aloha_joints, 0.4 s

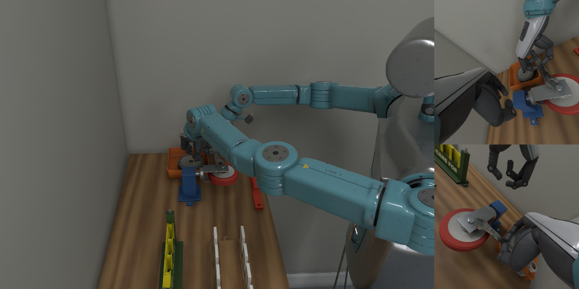R joints 73 39 -66 72 78 -59 -2, 607 -219 983, -10 7 -99, 85 52 -4, 2, tips 18 34 106, 19 58 109, 6 45 63. L joints 91 -11 -82 30 81 -54 -1, 639 -87 1047, 0 0 -100, -75 66 0, 4, tips 17 -33 106, 18 -61 108, 6 -43 74. Torso joints 358. Base. Camera 245 847 1745, 27 -80 -54, -95 -32 0
[1.595, -0.198, -1.437, 0.518, 1.420, -0.944, -0.014, 0.04, 0.017, -0.033, 0.106, 0.018, -0.061, 0.108, 0.006, -0.043, 0.074, 1.266, 0.684, -1.150, 1.263, 1.368, -1.033, -0.043, 0.02, 0.018, 0.034, 0.106, 0.019, 0.058, 0.109, 0.006, 0.045, 0.063, 0.358, 0.000, 0.000, 0.000]

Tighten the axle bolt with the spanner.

[1.595, -0.192, -1.438, 0.530, 1.418, -0.944, -0.007, 0.04, 0.018, -0.033, 0.106, 0.018, -0.061, 0.108, 0.006, -0.044, 0.073, 1.263, 0.691, -1.153, 1.293, 1.355, -1.033, -0.015, 0.00, 0.018, 0.038, 0.103, 0.020, 0.053, 0.106, 0.007, 0.045, 0.063, 0.358, 0.000, 0.000, 0.000]
